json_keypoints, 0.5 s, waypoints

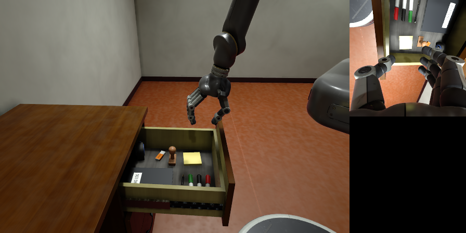R 504 52 216, 17 17 -97, 66 72 24, 64, tips 0 -45 176, 30 43 178, 0 43 178, -30 43 178. Camera 56 619 626, 64 -59 -49, -69 -73 -2
{"arm": {"points": [483.4, 31.6, 333.0, 476.2, 21.4, 206.4, 531.5, 81.8, 226.5], "thumb": [0.0, -44.8, 175.7], "index": [30.3, 43.0, 177.9], "middle": [0.0, 42.9, 178.1], "ring": [-30.3, 43.0, 177.9]}}

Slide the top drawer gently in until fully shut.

{"arm": {"points": [373.2, -76.2, 314.0, 385.4, -66.1, 187.6, 439.0, -11.8, 226.0], "thumb": [0.0, -44.9, 175.7], "index": [30.3, 42.7, 178.0], "middle": [0.0, 43.2, 178.2], "ring": [-30.3, 42.7, 178.0]}}
